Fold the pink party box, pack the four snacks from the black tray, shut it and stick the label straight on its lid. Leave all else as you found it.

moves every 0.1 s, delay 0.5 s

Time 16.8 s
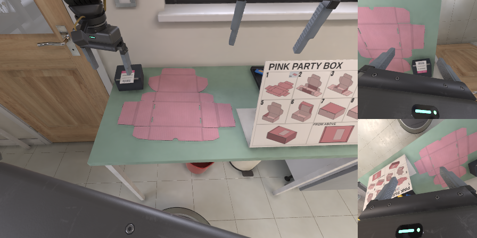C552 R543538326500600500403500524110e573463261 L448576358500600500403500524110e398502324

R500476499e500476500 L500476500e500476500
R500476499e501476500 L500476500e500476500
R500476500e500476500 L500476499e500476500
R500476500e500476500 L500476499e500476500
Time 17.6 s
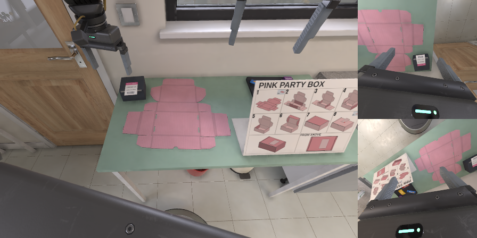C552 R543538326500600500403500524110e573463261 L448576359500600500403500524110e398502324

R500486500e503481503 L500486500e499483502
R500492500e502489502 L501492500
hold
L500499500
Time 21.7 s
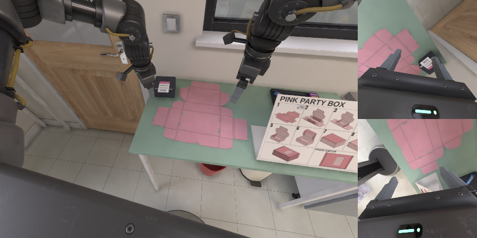C552 R551591353493599510547494588110e591497297 L468617380497598518453483587079e421519341

R517543524500557506500 L520536521504518502500e519531504
R518539523500557506493 L520536520504518502475e518534503
R520535521500556506500e498528505 L519535520504519502500e518537502
R521534520501557505469e496539506 L517534518504518502500e516536499
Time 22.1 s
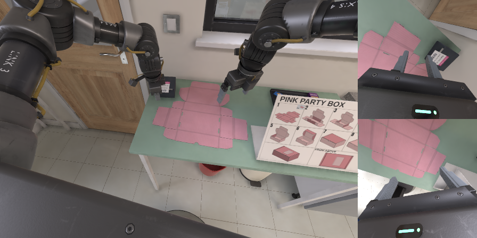C552 R554607361494599513591500541110e593515306 L475631388499597523477477595045e429533346

R522533519504555505500 L512523512503512501500e512526500
R522535515505551504463 L506511506
R522531513507544503500
R519528510508538502461
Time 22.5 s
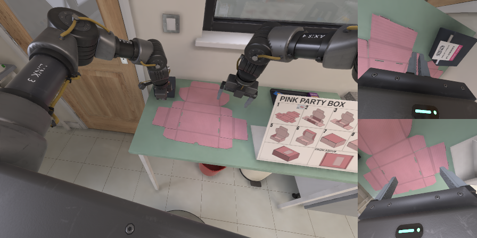C552 R560626372497599515591509459109e592532312 L483646397503596528504472596000e436545348

R516525508508533501500
R514524507508530500461
R514524507508529500500
R514523507508527501500
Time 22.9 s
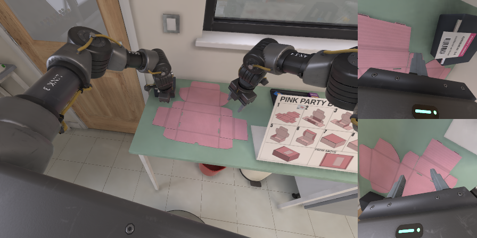C552 R569639378503598519543516411058e591547313 L487654401506595530518469593000e441555348

R510515505505518501500
R504507502502508500500
hold
hold
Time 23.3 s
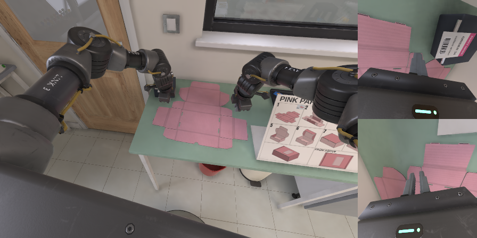C552 R575648382511596526502526403005e591557313 L487654401506595531518469593000e441555348

R500499500500500500500
R501505500 L501507500
R501517501 L501518500
R501526501 L501527500
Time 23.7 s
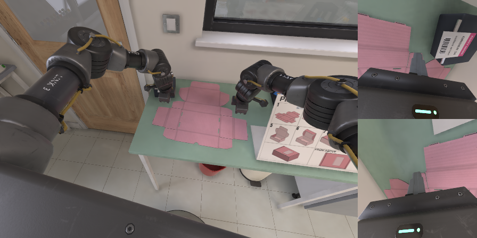C552 R578654383516595528482531407000e589563313 L487654401506595531518469593000e441555348

R501528503 L501527502
R501522502 L500522501
R500516501 L501516500
R500509499 L500509499
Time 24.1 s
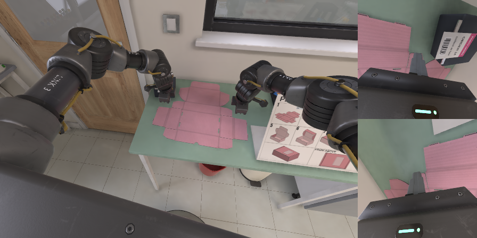C552 R578654383516594528482531407000e589564313 L487654401506595531518469593000e442555348

hold
hold
hold
R494501487500501500500 L498501489499502500500
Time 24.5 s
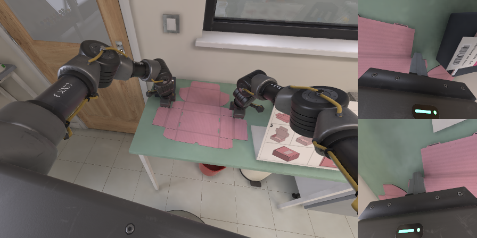C552 R578664384516595528482531407000e585571312 L488665401506595530518469593000e445563347

R488499475500503500500 L495500480499505500500
R484499463499504500500e528492495 L491500471499507500500
R485499460499505501500 L489500470500507500500
R485499461499505500500 L488500471499506500500
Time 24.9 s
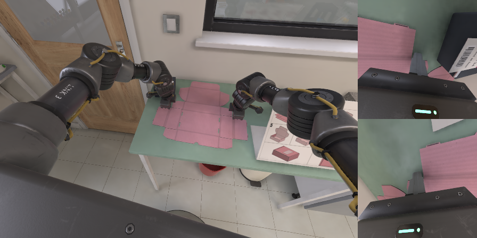C552 R578665384516594529482531407000e584572312 L488666402506595531518468593000e445564347

R484499463500505501500 L487500474499505500500e480492500
R483500464500505500500 L486501476499504500500
R483500464500504501500 L485501476500504500500
R481500464499504500500 L485501476
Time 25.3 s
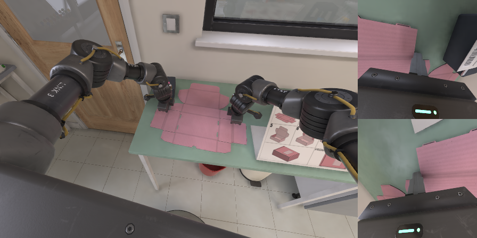C552 R574665375518594528478532408000e591571311 L485666394508595531523468592000e439563347

R481500465499503500500 L485501478499502500500e480501497
R481501470499502500500e495502501 L486501481e478506496
R483501475e493496504 L487501483499501500500e479507494
R483500477e489491506 L488501484
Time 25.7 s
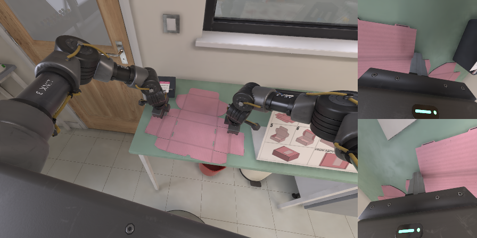C552 R569665361519594527472532409000e597571309 L481666385510595530529468590000e430560347

R484500479500501500500e488489507 L488501485
R488500486 L492501489
R494500494
hold
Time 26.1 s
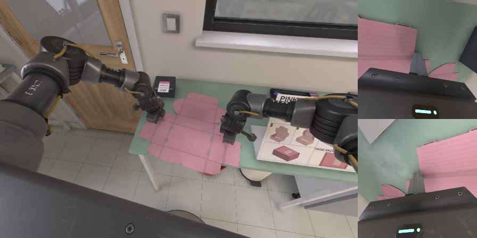C552 R562665349520594526469531410000e598572308 L476665377511595530531469590000e422560346

hold
R501491502e502488502 L501497506493502495500
R502482501501499502514e505476503 L500494512486504490500
R493473492506495508507e523474497 L500492516481504487500
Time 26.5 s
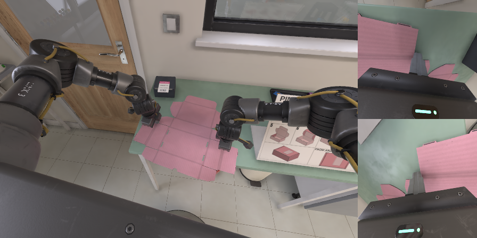C552 R558665342521594526469532411000e594569311 L472665373511595530531468590000e416561344

R483472478511491516510e542485486 L500493513479504488500
R474478467517487524500e561504472 L502495509478503490500
R473486464520486527511 L504497506479502492500
R475493466519487523500 L504498504485501495500
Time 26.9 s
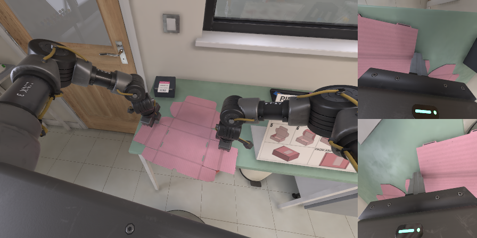C552 R557663342520594526468531410000e593568311 L472665373514596525532472591000e415560344

R478496471517489517500 L502499502493500497500
R477496475516491513500
R478497476516492511507
R479497477516493508500
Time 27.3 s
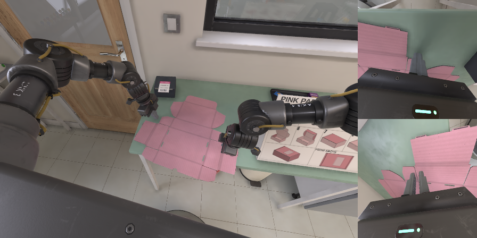C552 R551654334496591541472539412015e607562307 L472663378529596498533492594000e414560344

R483499479515494505500
R483500480515495503500e493568440 L501500500
R482501480515495502500e483565442
R480502479517495501506e475561443
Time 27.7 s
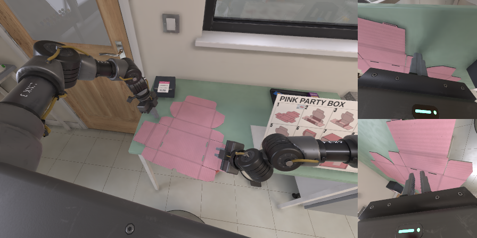C552 R542653323470577557474550418021e626577290 L472663378532594489534500594000e418561344

R475503474520495499500e464562439
R470504469524496497500e456559437
R467506465527497495504e451553438
R468512469531501492500e447543443
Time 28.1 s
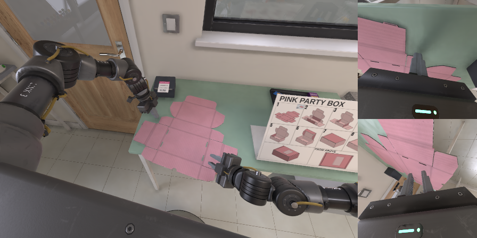C552 R535652316461565565476561425022e631601268 L472663379532594489534500594000e417561345

R471521474534505488500e442537450
R477529483535510485500e436532456
R485530491532513484500e435526459
R492522495522510489500e452516470
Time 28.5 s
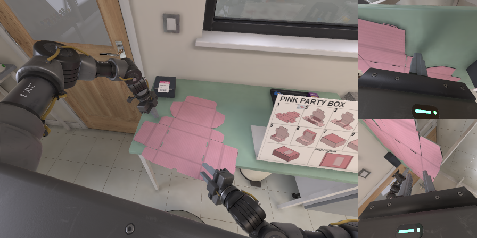C552 R526652306456549575481577439028e620623247 L472663379532594489534500594000e418562344

R497511497510505495505e477506484
hold
hold
hold
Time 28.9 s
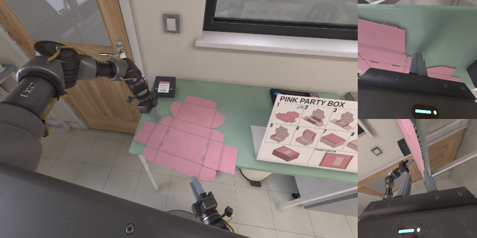C552 R515660297466515593492598481032e601637229 L472663379532594489534500594000e418562345

R499500500499500500505
R499500499500500499505
R500500500500500500497
R501500500500500500500
